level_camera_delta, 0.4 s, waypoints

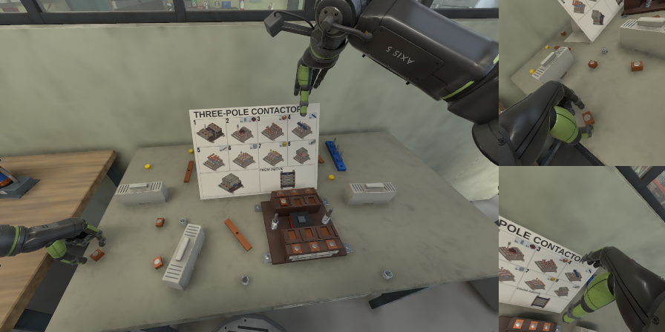R 134 214 466, 0 100 0, 9 0 100, 96, tips 15 -12 123, 21 106 124, 4 106 125, -13 107 122, -28 104 102. L -418 506 198, 21 97 -11, -48 1 -88, 20, tips 15 -22 124, 15 -71 125, 6 -43 74, -10 -40 66, -21 -39 59. Base. Camera 539, 0 69 72, 100 0 0

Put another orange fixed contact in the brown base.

R500500500 L500514500500500500501t499500500i500499500m500500500r500500501l500500501
